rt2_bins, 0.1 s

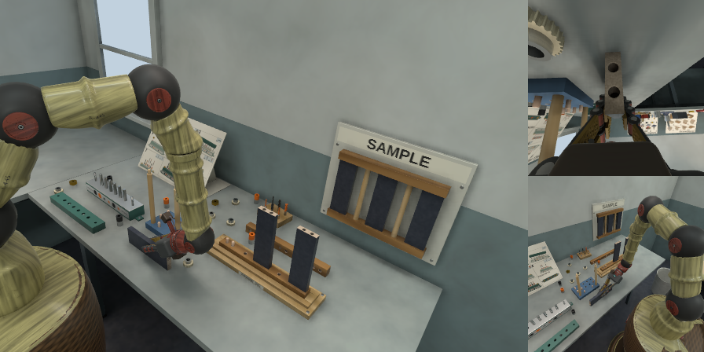R 435 -25 38, 15 81 -57, -98 18 0, 15. Base. Camera -219 -688 812, 80 35 -48, 44 -89 9

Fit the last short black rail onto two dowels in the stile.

0 128 128 138 128 128 128 255 128 128 128
